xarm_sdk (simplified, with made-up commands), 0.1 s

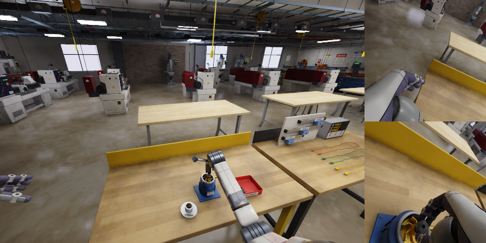R 565 -556 1014, 0 1 -100, 74 -68 0, 17, tips 14 30 124, 24 63 125, 6 61 125, -10 40 59, -21 40 53. L 611 144 1314, 9 -81 -58, -97 -20 14, 96, tips 15 12 123, 21 -106 124, 4 -106 125, -13 -107 122, -28 -104 102. Base. Camera 125 -53 1643, 75 -53 -40, -57 -82 0
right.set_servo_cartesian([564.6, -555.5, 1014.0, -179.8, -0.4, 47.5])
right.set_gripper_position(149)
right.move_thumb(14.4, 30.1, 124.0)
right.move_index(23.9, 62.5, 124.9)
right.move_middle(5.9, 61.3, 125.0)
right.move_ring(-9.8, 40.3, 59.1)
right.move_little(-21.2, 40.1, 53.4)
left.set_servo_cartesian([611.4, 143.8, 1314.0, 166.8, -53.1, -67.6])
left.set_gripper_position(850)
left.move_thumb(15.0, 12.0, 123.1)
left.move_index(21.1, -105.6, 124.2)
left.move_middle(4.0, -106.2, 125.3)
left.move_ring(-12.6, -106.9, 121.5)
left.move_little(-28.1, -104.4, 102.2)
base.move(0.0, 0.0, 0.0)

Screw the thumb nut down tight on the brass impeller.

right.set_servo_cartesian([566.2, -555.3, 1014.1, -179.9, 0.0, 19.5])
right.set_gripper_position(16)
right.move_thumb(16.6, 46.3, 118.9)
right.move_index(22.8, 55.2, 122.1)
right.move_middle(5.7, 54.9, 122.7)
right.move_ring(-9.8, 41.4, 56.9)
right.move_little(-21.2, 41.1, 51.4)
left.set_servo_cartesian([612.0, 143.7, 1313.7, 166.8, -53.1, -67.6])
